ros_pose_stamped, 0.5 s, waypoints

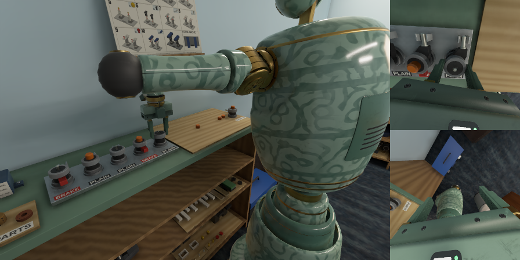R 410 -377 177, 0 0 -100, -38 -93 0, 110. L 365 422 65, 1 1 -100, 7 -100 -1, 48. Base. Camera -303 610 371, 81 -43 -40, -47 -88 -2
right_pose: {position: {x: 0.4095, y: -0.3769, z: 0.1774}, orientation: {x: -0.981, y: 0.191, z: 0.002, w: 0.000}}
right_gripper: {position: 0.1100}
left_pose: {position: {x: 0.3648, y: 0.4216, z: 0.0645}, orientation: {x: -0.999, y: -0.035, z: -0.003, w: 0.003}}
left_gripper: {position: 0.0482}
base: {forward: 0.0000, left: 0.0000, turn_left: 0.000}

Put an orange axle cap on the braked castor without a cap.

right_pose: {position: {x: 0.4095, y: -0.3770, z: 0.1774}, orientation: {x: -0.981, y: 0.192, z: 0.002, w: 0.000}}
left_pose: {position: {x: 0.3656, y: 0.4217, z: 0.0745}, orientation: {x: -0.999, y: -0.035, z: -0.003, w: 0.003}}
left_gripper: {position: 0.0622}
